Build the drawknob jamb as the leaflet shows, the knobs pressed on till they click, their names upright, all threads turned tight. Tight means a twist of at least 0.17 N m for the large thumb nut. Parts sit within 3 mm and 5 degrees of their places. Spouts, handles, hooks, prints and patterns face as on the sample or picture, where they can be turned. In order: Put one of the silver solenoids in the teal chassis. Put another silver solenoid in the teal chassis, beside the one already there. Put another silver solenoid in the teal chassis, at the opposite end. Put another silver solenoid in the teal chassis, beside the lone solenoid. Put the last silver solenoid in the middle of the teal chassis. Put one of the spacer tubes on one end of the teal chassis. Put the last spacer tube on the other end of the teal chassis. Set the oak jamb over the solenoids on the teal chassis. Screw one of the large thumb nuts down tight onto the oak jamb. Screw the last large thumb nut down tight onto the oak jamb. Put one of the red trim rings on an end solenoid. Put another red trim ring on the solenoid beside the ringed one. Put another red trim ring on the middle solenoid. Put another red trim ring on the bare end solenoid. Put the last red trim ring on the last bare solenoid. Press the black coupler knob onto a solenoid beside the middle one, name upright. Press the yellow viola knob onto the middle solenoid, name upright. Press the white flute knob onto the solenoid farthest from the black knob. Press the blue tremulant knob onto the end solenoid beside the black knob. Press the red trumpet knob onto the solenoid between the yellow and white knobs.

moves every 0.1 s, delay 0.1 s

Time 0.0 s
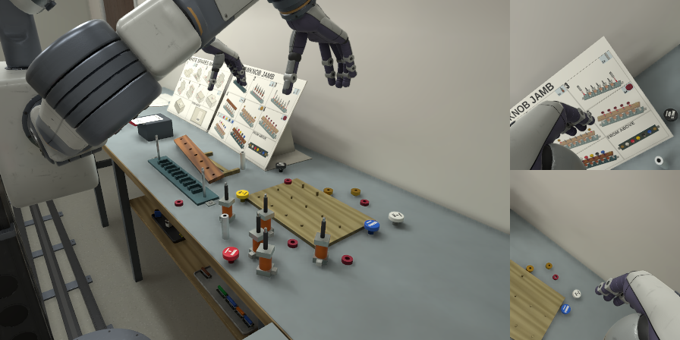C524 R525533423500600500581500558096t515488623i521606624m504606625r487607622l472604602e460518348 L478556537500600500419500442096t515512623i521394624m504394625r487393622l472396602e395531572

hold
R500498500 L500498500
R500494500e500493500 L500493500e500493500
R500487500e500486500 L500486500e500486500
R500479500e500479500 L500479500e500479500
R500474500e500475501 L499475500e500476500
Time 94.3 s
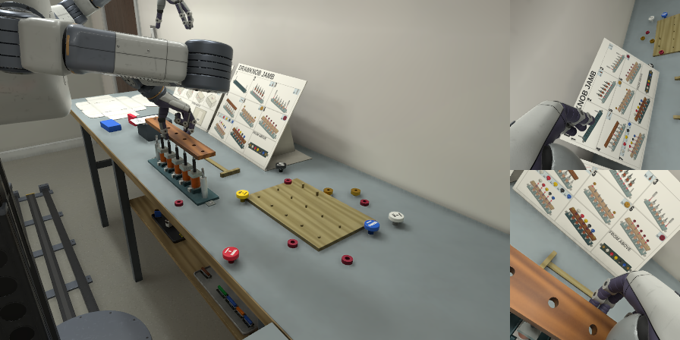C524 R439590517496600498581504559048t514516624i524578626m506578626r490543556l478542551e476529441 L425518611500600500403500524096t515512623i521394624m504394625r487393622l472396602e332510612

hold
hold
hold
hold
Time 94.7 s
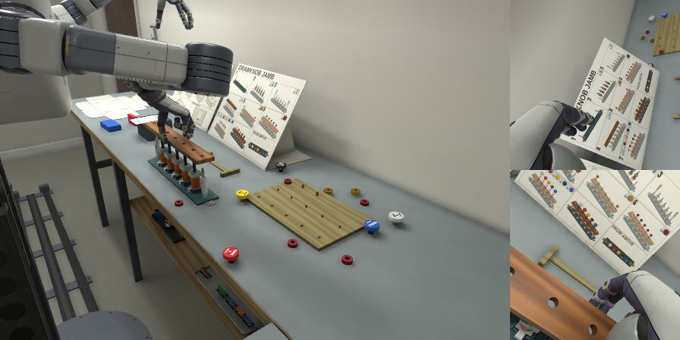C524 R439592516496600497581505558048t514516624i524578626m506578626r490543556l478542551e475530440 L425518611500600500403500524096t515512623i521394624m504394625r487393622l472396602e332510612

R500501500499500499500
R500503500498500498500
R500505500
R500506500
R500506500500500499500
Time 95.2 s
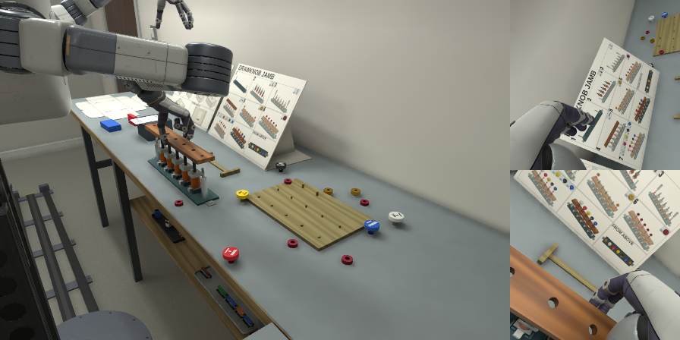C524 R439593516497600496581505558048t514516624i524578626m506578626r490543556l478542551e475530442 L425518611500600500403500524096t515512623i521394624m504394625r487393622l472396602e332510612

R500506500
R500506500
R500506500
R500506500
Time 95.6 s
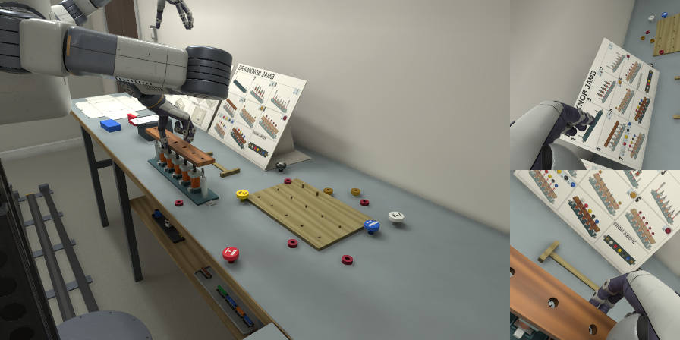C524 R439595516498600496581504558048t514516624i524578626m506578626r490543556l478542551e475532442 L425518611500600500403500524096t515512623i521394624m504394625r487393622l472396602e332510612

R500505500
R500506500
R500506500
R500506500
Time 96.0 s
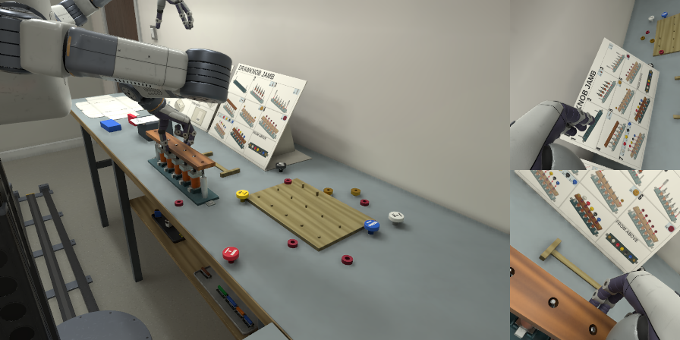C524 R439598516498600496581504558048t514516624i524578626m506578626r490543556l478542551e474533442 L425518611500600500403500524096t515512623i521394624m504394625r487393622l472396602e332510612

R500505500
R500505500
R500506500
R499506500
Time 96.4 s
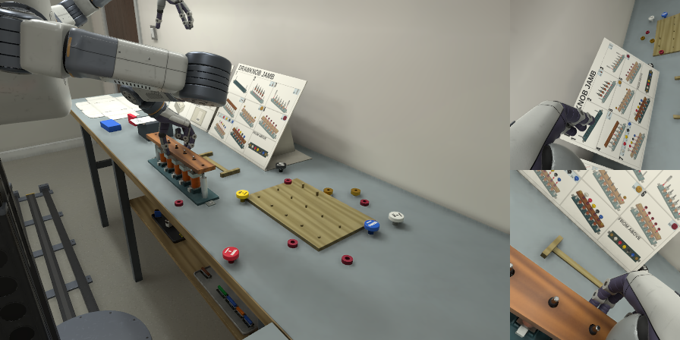C524 R439600516498600496581504558048t515516624i524578626m506578626r490543556l478542551e474535442 L425518611500600500403500524096t515512623i521394624m504394625r487393622l472396602e332510612

R499506500
R500505500e500500501
R500506500
R500506500
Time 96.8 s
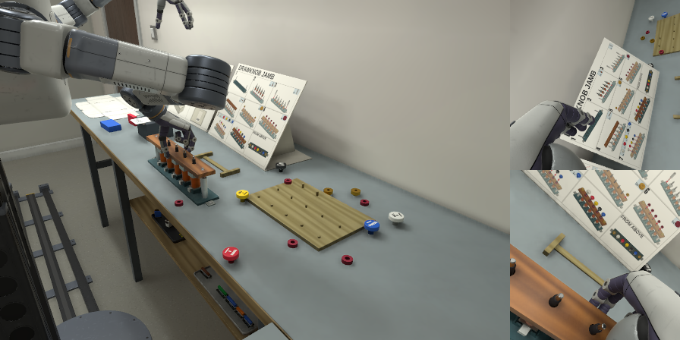C524 R439603516498600496581504558048t515516624i524578626m506578626r490543556l478542551e474536442 L425518611500600500403500524096t515512623i521394624m504394625r487393622l472396602e332510612

R500506500
R500505500
R500505499
hold
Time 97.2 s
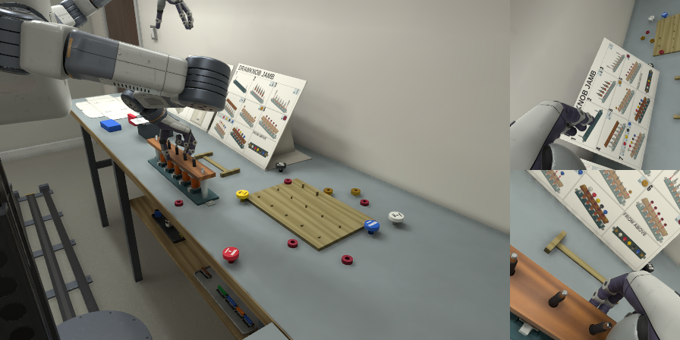C524 R439606516498600496581504558048t515516624i524578626m506578626r490543556l478542551e473537442 L425518611500600500403500524096t515512623i521394624m504394625r487393622l472396602e332510612

R500501500
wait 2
R500501500t501517497i500492499m500491498
R500501500500499500500t500501500i500500501m500499500
Rt500498500i500502500m500502500
Rt500496500i500504500m500504500
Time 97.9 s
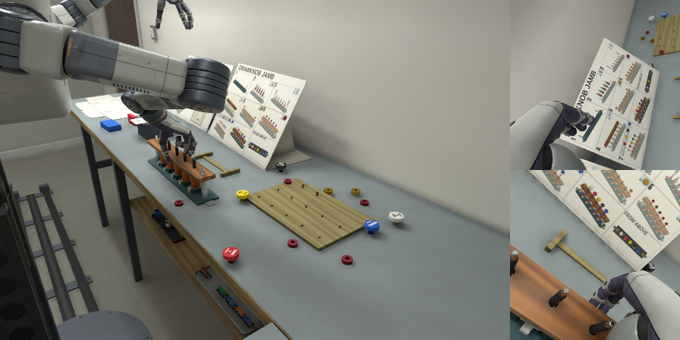C524 R439606516498600496581504559049t515515624i524579626m506579626r490543556l478542551e473538442 L425518611500600500403500524096t515512623i521394624m504394625r487393622l472396602e332510612

Rt500490500i500510500m500510500r500499502l500499501
Ri500509500r501496504l501497503
Rt500495500i500504500m500504500r500499505l500499504
Rt501500500r500499503l500499503
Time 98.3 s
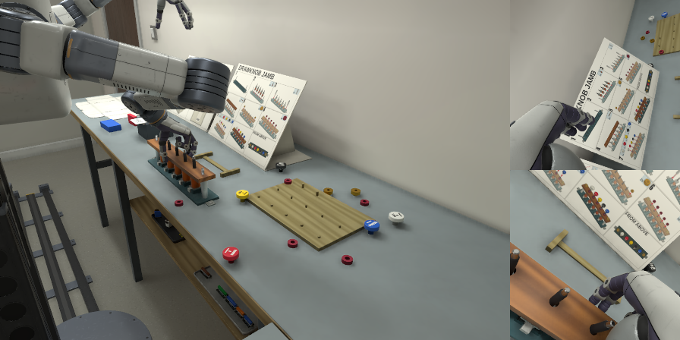C524 R439606516498600496581504559068t515505624i524589626m506588626r490541558l478540553e473538442 L425518611500600500403500524096t515512623i521394624m504394625r487393622l472396602e332510612

R500495500i500498500r500501505l501500506
R500486500t500502500
R500475500t500501500e504485500
R500467500r500500502e505479501
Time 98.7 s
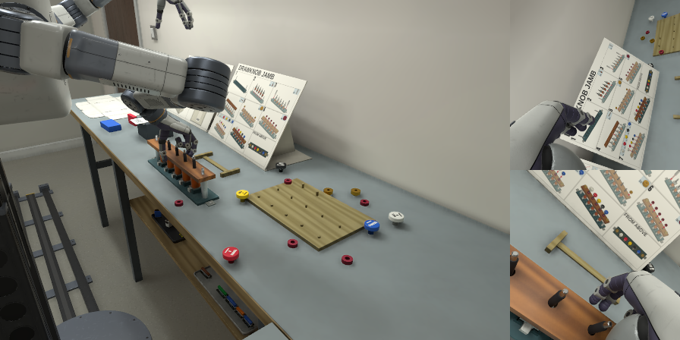C524 R439604516498600496581504559066t515506624i524587626m506587626r490541563l479539558e474537442 L425518611500600500403500524096t515512623i521394624m504394625r487393622l472396602e332510612

R500466500e505479500
R500470500r500499501e504482500
R500479500r500499501
R500490500
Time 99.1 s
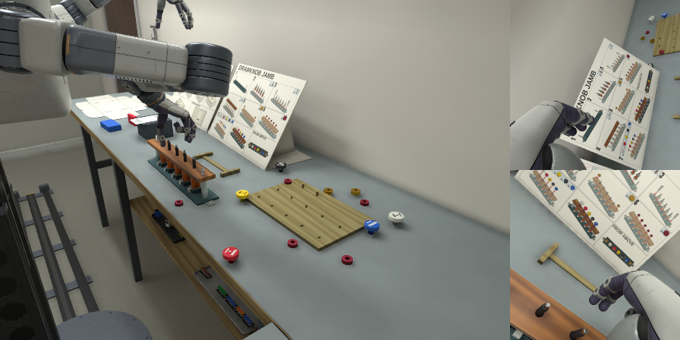C524 R439591516499600496581504559065t515507624i524587626m506587626r490541565l479539559e475528442 L425518611500600500403500524096t515512623i521394624m504394625r487393622l472396602e332510612

hold
hold
B500499500
B501492504
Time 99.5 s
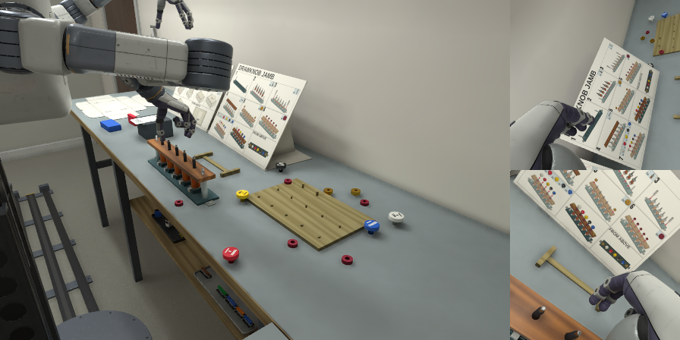C524 R439589516498600496581504559065t515507624i524587626m506587626r490540566l479540559e476528442 L425518611500600500403500524096t515512623i521394624m504394625r487393622l472396602e332510612

B503480511
B506464519
B508451525
B508442529
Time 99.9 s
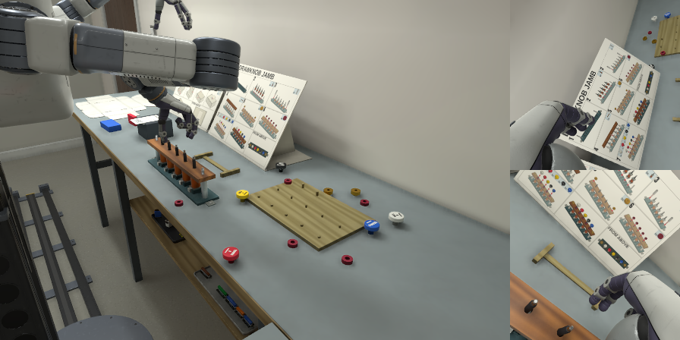C524 R442589512499600495578504562065t515507624i524587626m506587626r490540566l479540559e480528439 L425518607500600500402500520096t515512623i521394624m504394625r487393622l472396602e332510606

B507437532
B505437533
B504442531
B503451526
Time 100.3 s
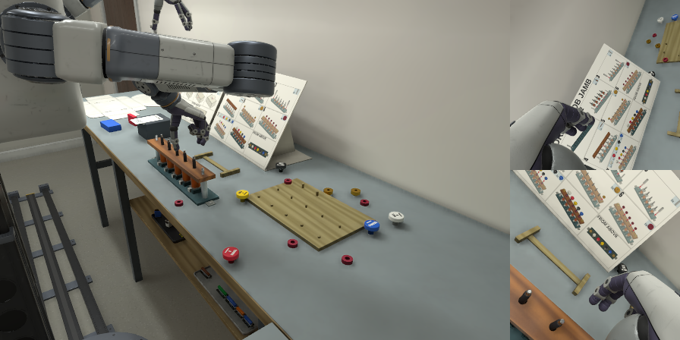C524 R453589497499600496573504569065t515507624i524587626m506587626r490540566l479540559e496528430 L427518590500600500401500511096t515512623i521394624m504394625r487393622l472396602e334510583

B501463519
B499478511
hold
hold
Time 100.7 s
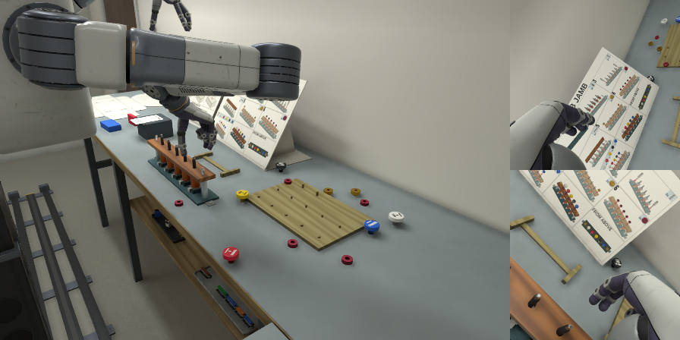C524 R459589489499600496569504572065t515507624i524587626m506587626r490540566l479540559e506528424 L428517580499600501400499507096t515512623i521394624m504394625r487393622l472396602e336510567

hold
hold
hold
hold
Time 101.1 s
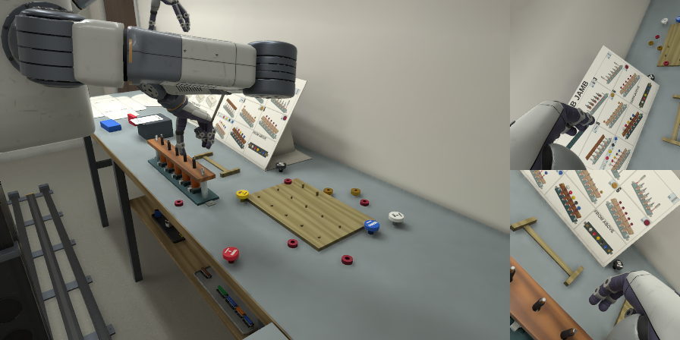C524 R458589491499600495569504572065t515507624i524587626m506587626r490540566l479540559e506528424 L427518582500600500400500507096t515512623i521394624m504394625r487393622l472396602e335510567

hold
hold
hold
hold
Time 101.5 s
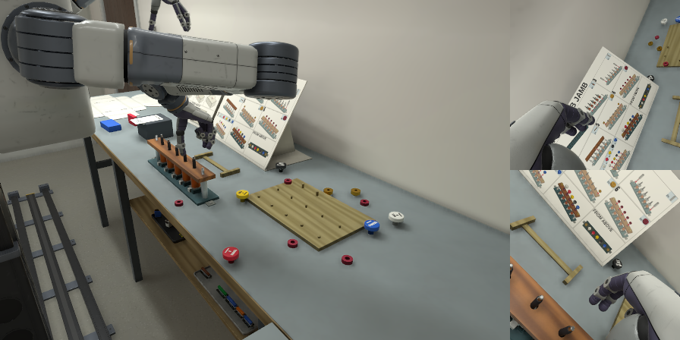C524 R458589491499600495569504572065t515507624i524587626m506587626r490540566l479540559e506528424 L427518582500600500400500507096t515512623i521394624m504394625r487393622l472396602e336510567

hold
R510501499t500510500i500493500m500490500
R521502499t500512500i500490500m500488500
R535505500t500512500i500490500m500488500
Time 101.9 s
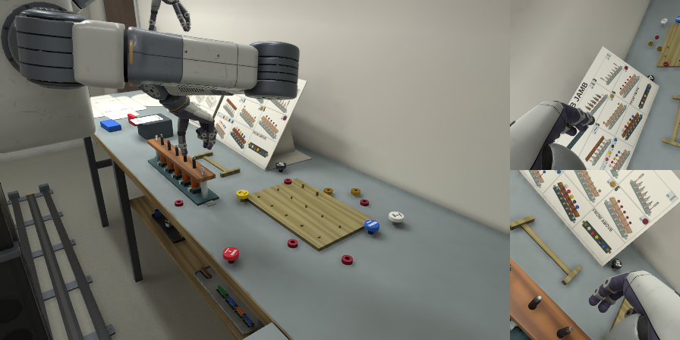C524 R460590490499600495569504572057t515511624i524583626m506582626r490540566l479540559e507528423 L427518582500600500400500507096t515512623i521394624m504394625r487393622l472396602e336510567

R544507500t500504500i500495500
R552509499501500500500t500502500i500494500m500496500e509493464
R555509498t500502500e508493463
R556510498t500501499i500497499m500498499e506494466
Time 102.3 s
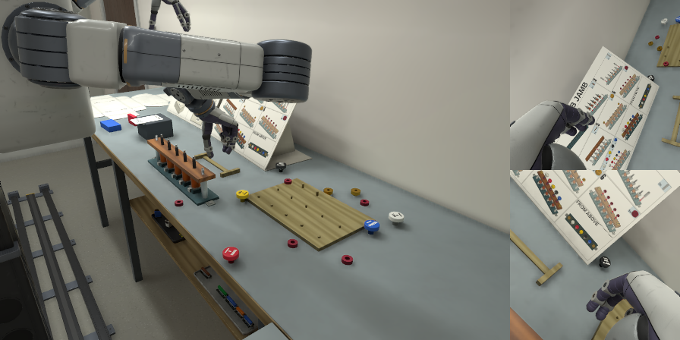C524 R480593490499600496569504572039t515519624i524573626m506573626r490540566l479540559e511525408 L428518582500600500400500507096t515512623i521394624m504394625r487393622l472396602e336510567

R556510499501500500500t501512498i499493498m500494498r500500498l500500499e504497469
R556510499t500502500i500499500m500500499r499500500l500499500e502497475
R557510499501501499500i500501500m500501500r500500501e502497477
R555510499m500503501r500500501l500500501e501498483
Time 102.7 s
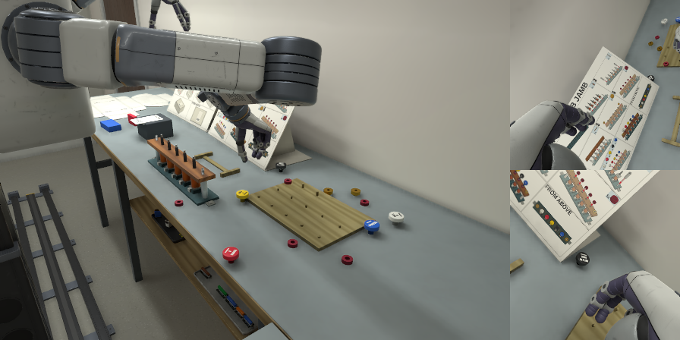C524 R498596489499600496569503572030t516525624i523570625m506570624r490540565l479539559e512524399 L427518582500600500400500507096t515512623i521394624m504394625r487393622l472396602e336510567

R557510499e500500487
R557510499501500500500e500500490
R556511499502500500500e500500494
R556510499
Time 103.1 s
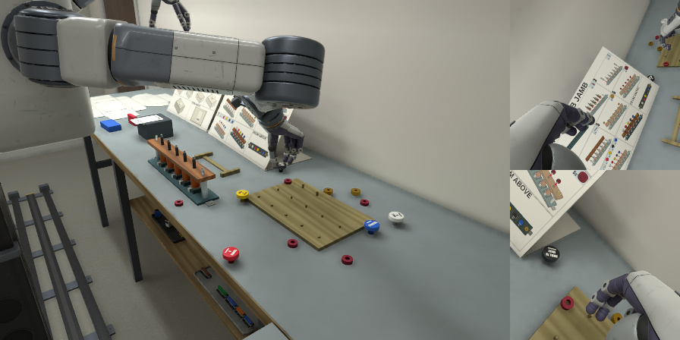C524 R520600489499600497570502572035t515522624i524572625m506572625r490540566l479539560e512523394 L427518582500600500400500507096t515512623i521394624m504394625r487393622l472396602e335509567

R556509499
R556510499
R556511499
R555511500501501499500
